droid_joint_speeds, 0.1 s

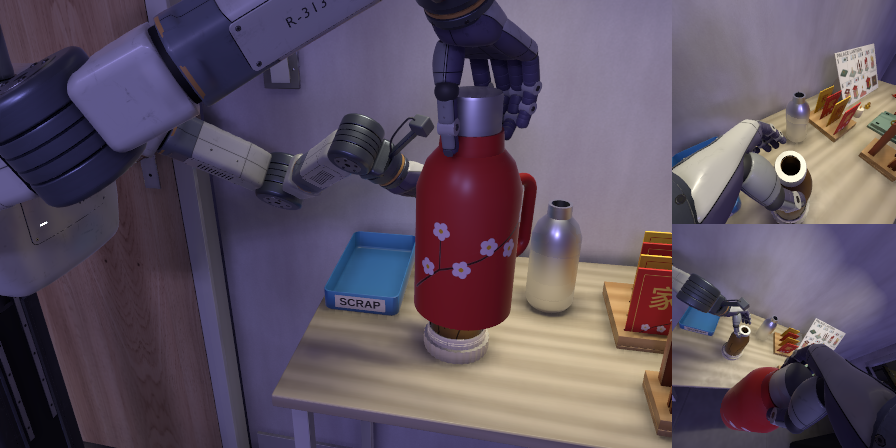R joints 109 10 -74 36 107 -85 -33, 686 -46 1256, 0 0 -100, 42 91 0, 55, tips 14 12 124, 20 82 125, 4 83 126, -13 75 121, -28 78 110. L joints 50 29 -40 102 6 -105 112, 661 240 1013, 54 -17 -82, -31 -95 0, 76, tips 15 -1 124, 21 -92 125, 4 -93 125, -12 -93 121, -28 -94 107. Torso joints 702. Base. Camera 716 -630 1430, -26 87 -43, 96 27 -5

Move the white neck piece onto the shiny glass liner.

[0.00, -0.01, 0.00, -0.02, 0.00, 0.00, -0.01, 0.58, 0.000, 0.000, 0.000, 0.000, 0.000, 0.000, 0.000, 0.000, 0.000, 0.000, 0.000, 0.000, 0.000, 0.000, 0.000, 0.00, -0.02, -0.01, -0.03, -0.02, 0.02, 0.01, 0.20, 0.000, 0.000, 0.000, 0.000, 0.000, 0.000, 0.000, 0.000, 0.000, 0.000, 0.000, 0.000, 0.000, 0.000, 0.000, -0.001, 0.000, 0.000, 0.00]
